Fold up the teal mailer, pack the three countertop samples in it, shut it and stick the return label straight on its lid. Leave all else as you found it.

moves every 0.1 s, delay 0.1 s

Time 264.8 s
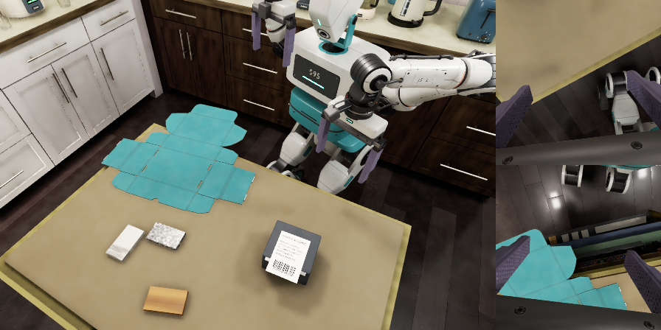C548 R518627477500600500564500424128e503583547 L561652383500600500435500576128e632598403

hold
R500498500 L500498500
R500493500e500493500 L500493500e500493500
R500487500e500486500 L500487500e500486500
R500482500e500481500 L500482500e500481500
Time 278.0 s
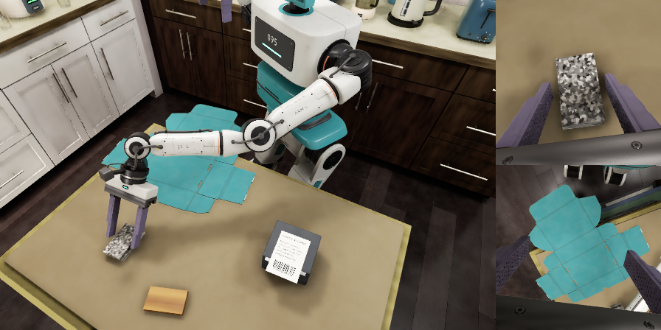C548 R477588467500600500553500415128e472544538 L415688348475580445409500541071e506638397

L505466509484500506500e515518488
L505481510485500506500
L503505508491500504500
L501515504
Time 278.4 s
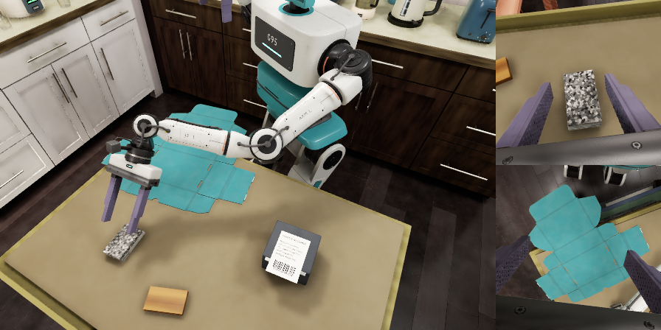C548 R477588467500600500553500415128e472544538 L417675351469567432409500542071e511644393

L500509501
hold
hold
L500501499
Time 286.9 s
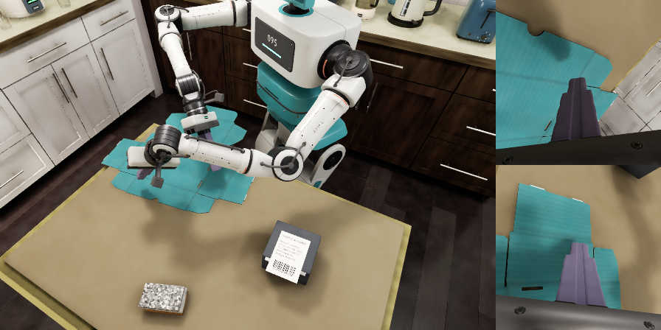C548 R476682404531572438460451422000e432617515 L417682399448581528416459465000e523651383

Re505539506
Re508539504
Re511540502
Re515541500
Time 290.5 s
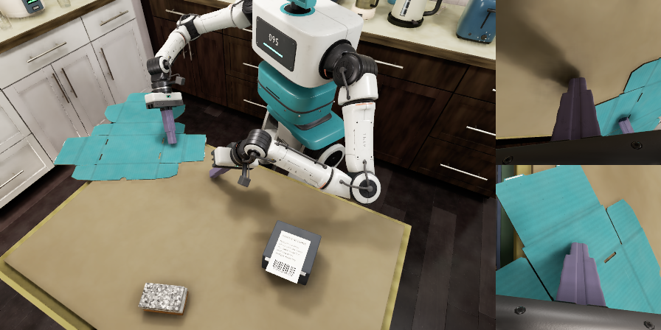C548 R430693444515576437443454432000e439641560 L470693411447580529416456470000e573666375

R452509487503504502500 L477509538503502500500
R515503503500499499500 L497502498500500500510
R534502510 L497502498500500500505
hold
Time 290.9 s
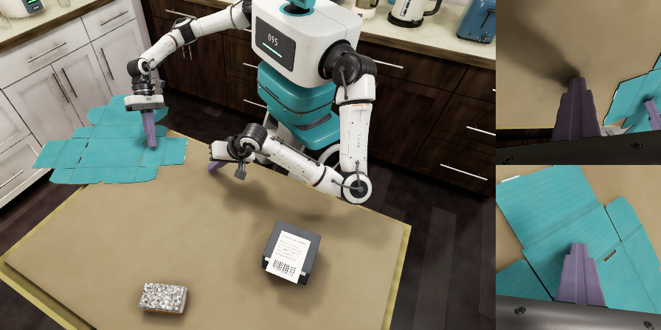C548 R424692443515576436442455432000e438642558 L468693415448580530415456470000e570667376

R502504500 L499501500
R502504499
R502505499 L502502501
R502507499 L500494500
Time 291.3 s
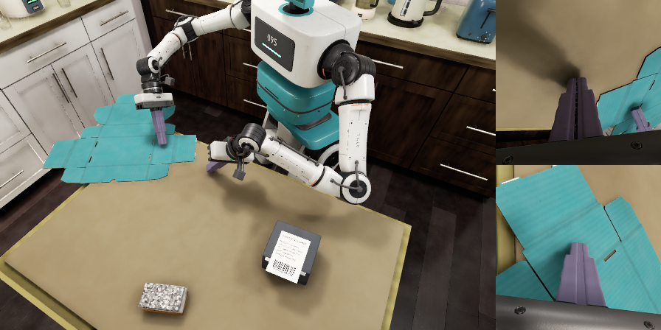C548 R424693444515576437442455432000e438641557 L468693415448580530415456470000e570667376

R505508499 L499491501498503499500
R511507498 L498494501492508497500
R520507497 L497499500485515494500
R531507496 L496501500478524490500
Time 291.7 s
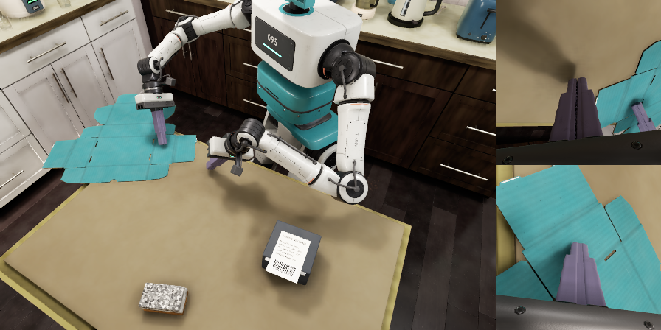C548 R425693443514576436442454433000e439642558 L468690416453584528412457481000e561665374

R538508495 L496501501472530488500
R541509494 L496500501469532487500e438470502
R536508495 L496500500471530488500e445461500
R530508497501498497500 L496500500476524490500e457458499
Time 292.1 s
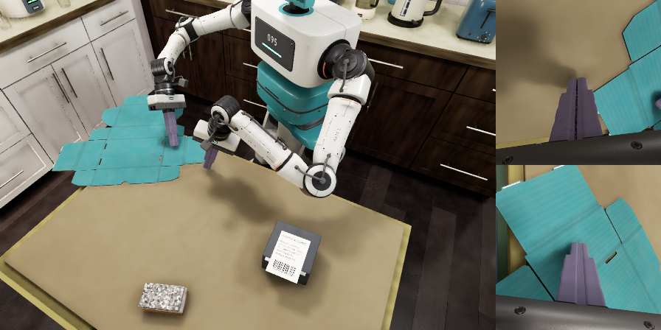C548 R437692441513576436442453433000e439642559 L466691416477597504410478537000e536651374

R523509498 L498500499484516493500e472469500
R516508499 L500500499493508497500
hold
hold
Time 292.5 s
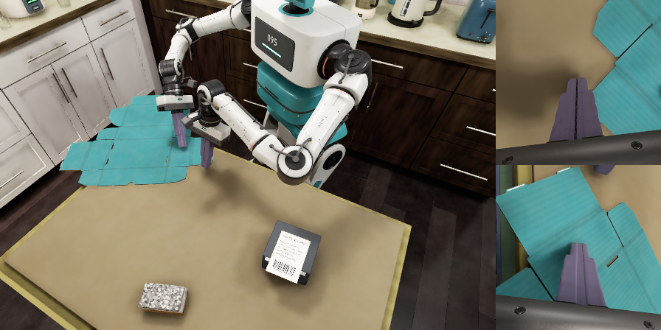C548 R443693440514576436442454433000e439643558 L465690416485598488419495558000e528643374

hold
R507507500 L496507501e498494499
L492513502e496491499
L494512502
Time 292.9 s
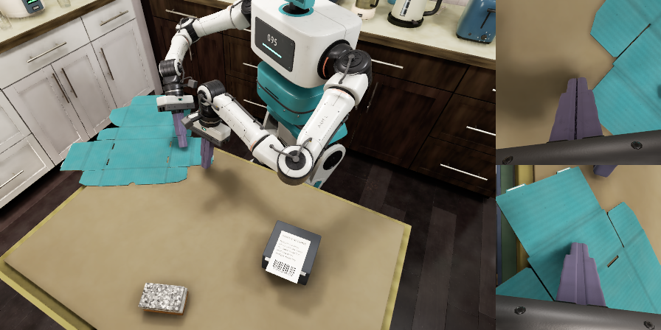C548 R443693440514576436442454433000e439643558 L464692416485598488419494558000e528642374

R508507500 L500508503
R513507500 L510505506
R520507500 L521504511
R527507500 L532504516
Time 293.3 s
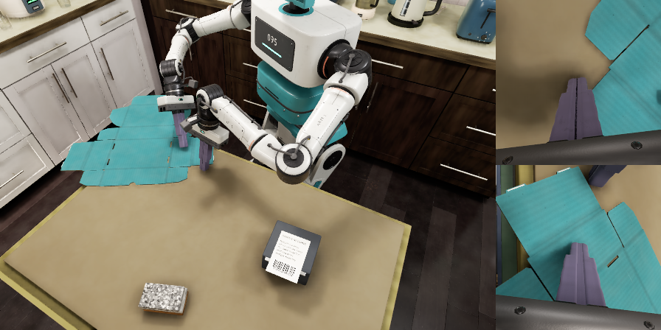C548 R444693440514576436442454433000e439643559 L464695417484598488418494557000e528642374

R530507499 L537504519e509500494
R530507498 L538504520e506494493
R529507498 L536504521e503493495
R527507497 L533504521e499493497
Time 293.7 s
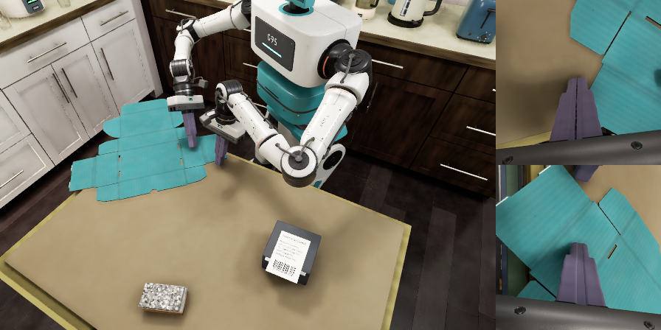C548 R454693440514576436442454433000e440645558 L479694424483598487418493557000e531640371

R524507497 L529504520e498497500
R520507497 L522504517e497499501
R515507498 L515504513e497499502
R512506498 L508503508e498499501
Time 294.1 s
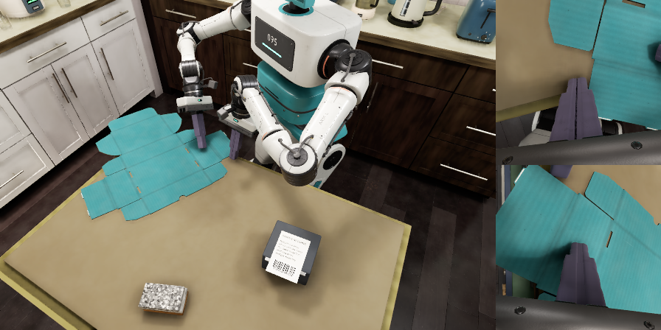C548 R461693439514576436442454433000e440647556 L489695431484598487418494557000e530639371

hold
hold
hold
R505500500 L501495500e500491496
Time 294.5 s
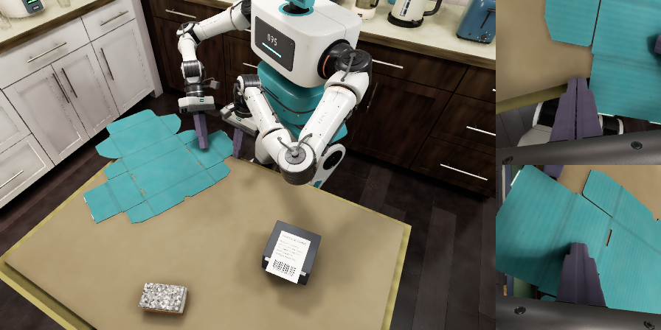C548 R461693439514576436442454433000e440647556 L490695432484598487418494558000e530638371

R501493500 L501487496501500499540e499480493
R492479496501501497500 L496475488501501499540e503474490
R480468489501504495500 L490468480501503498540
R464477479501508491500 L480477463501505497540
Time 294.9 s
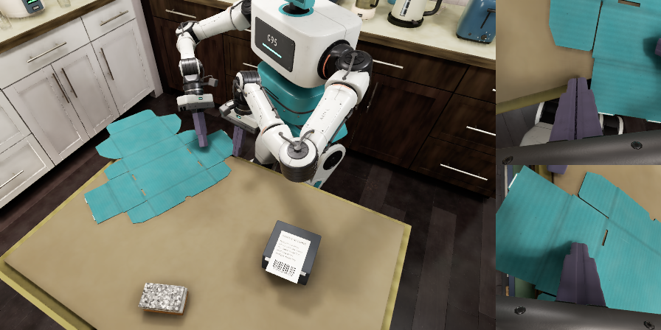C548 R460689438516576437441456432000e439645555 L490689430485598489419495558000e530631369

R449493472502512487500 L471492448501507495540
R444501470503512486500 L467500440502509494536
R447502472502511488500 L467501439502511494500
R458502477501509492500 L467501440502511495500
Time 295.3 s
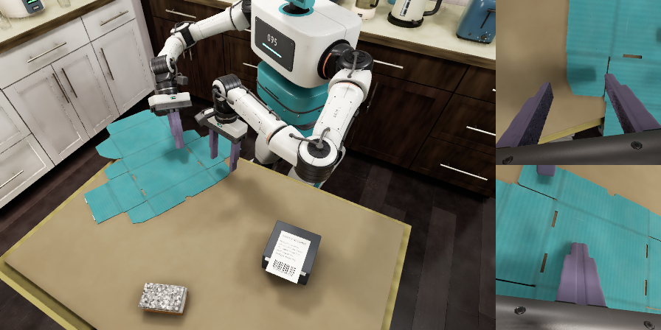C548 R441683427520575437425470441000e436643544 L478684409492599492425499566076e538625363

R470502484501506496500 L467501440502511495500
R483501492 L469501443501510496500e487493505
R494501498500501500500 L471501448501508497500e484492507
L477501458500506498500
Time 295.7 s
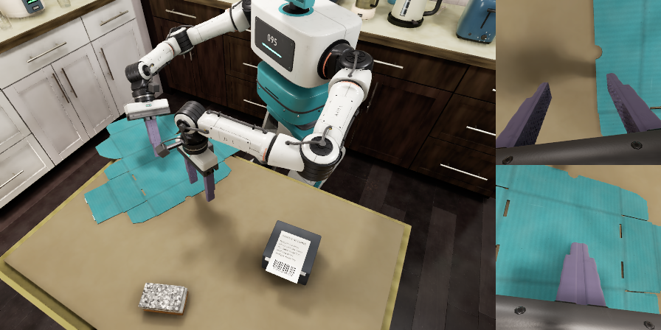C548 R427683420521575437418478447000e435642534 L463684380500600498437502578076e535622364

L483502469500504499500
L491501484
L497501495
R500500500
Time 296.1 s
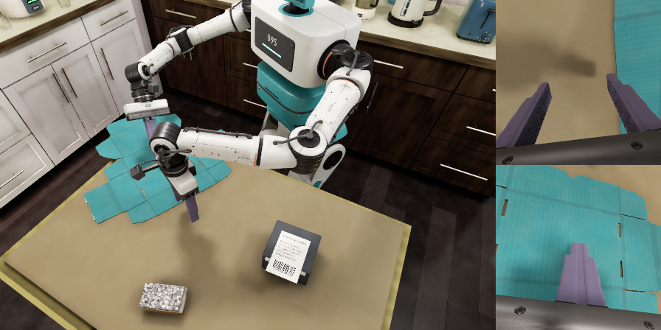C548 R427684420520574436418478448000e435642535 L457684369502600499441501581076e531621366

L500501501499500500500
hold
hold
hold
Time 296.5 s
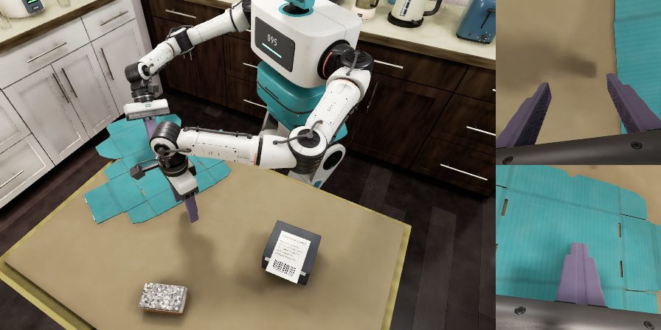C548 R427683420520575437418478448000e435642534 L457684369501600498441502581076e531621366

hold
hold
R500507500 L500510502
R501514500 L500519503
R501519500 L500523503
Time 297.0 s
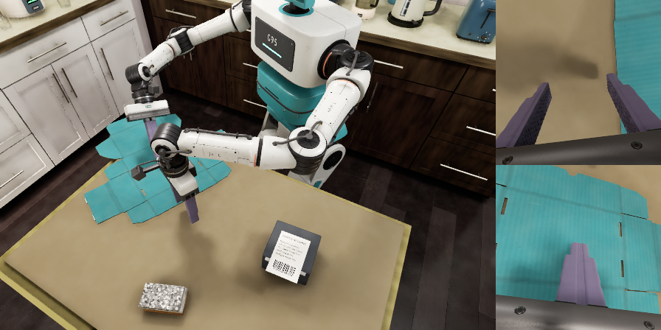C548 R427685420520575437418478448000e435643534 L457687370502600498441502581076e531622366

R500519500 L500521503500499500500
R500519500 L500517503
R500517500 L499511502
R500511500 L499505501
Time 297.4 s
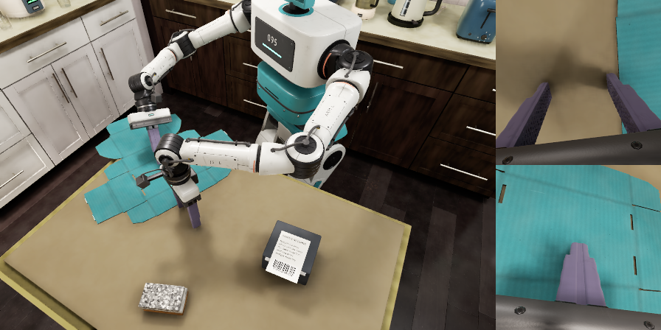C548 R427693420521574436418478448000e437646534 L457695371502600498440502580076e531626367

L499504500
hold
hold
L498503502
L495503505
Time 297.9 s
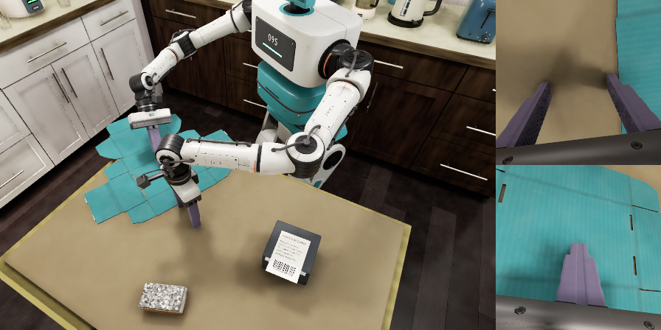C548 R427693420520574435418477448000e437647535 L457695371501600499440502580075e531627367

L493502508
L493502508
L494501507
L494501507
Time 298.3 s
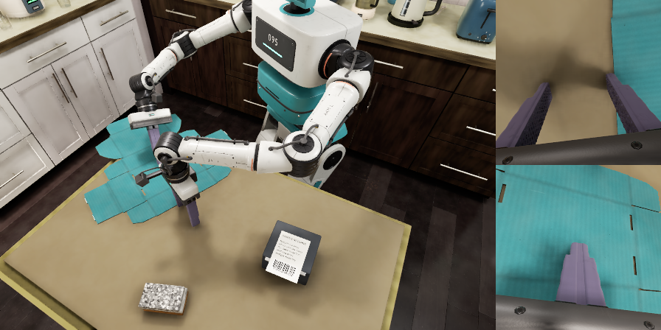C548 R427693420520574436418477448000e437647535 L456695373502600498440503580074e529627368

L493499508
L493497508
L493494508
L493491508
